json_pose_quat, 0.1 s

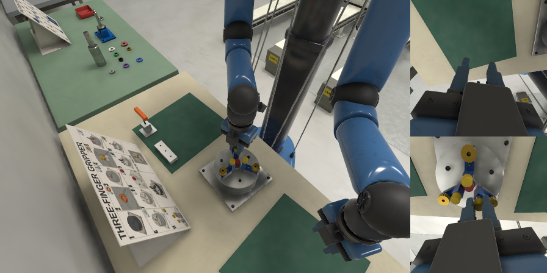R 416 103 161, -1 0 -100, 14 -99 0, 17. L 490 426 223, 0 0 -100, -48 -88 0, 35. Base. Camera 730 321 763, -37 -44 -82, -72 69 -5
{"right": {"position": [0.416, 0.103, 0.161], "rotation": [0.001, 0.997, 0.071, -0.003], "gripper": 0.017}, "left": {"position": [0.490, 0.426, 0.223], "rotation": [0.001, 0.968, -0.249, 0.001], "gripper": 0.035}, "base": [0.000, 0.000, 0.000]}

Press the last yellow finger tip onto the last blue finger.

{"right": {"position": [0.417, 0.103, 0.155], "rotation": [0.000, 0.997, 0.071, -0.003], "gripper": 0.009}}
